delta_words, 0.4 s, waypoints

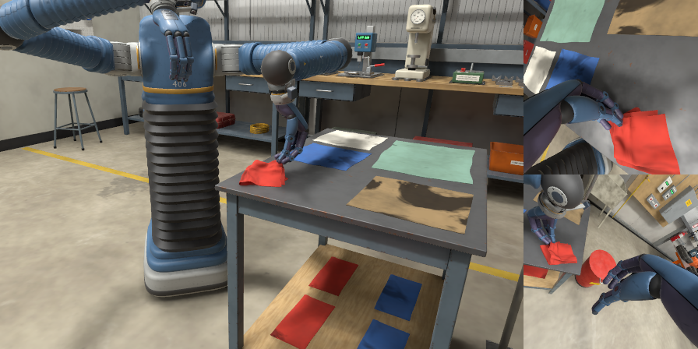R -209 78 962, -3 100 5, 50 5 -86, 42, tips 15 13 144, 23 70 142, 6 70 142, -11 70 137. L 60 292 949, -33 92 -22, -81 -40 -44, 0, tips 14 -39 144, 23 -46 142, 6 -50 143, -11 -42 137. Camera 1141, 1 34 94, 100 -2 0

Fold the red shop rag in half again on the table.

R right 0 open 1t500500500i500500500m500499500r500500500 L left 22 up 36 away 16 tipnear 11 cw 8t502485498i498507497m500506497r500500500
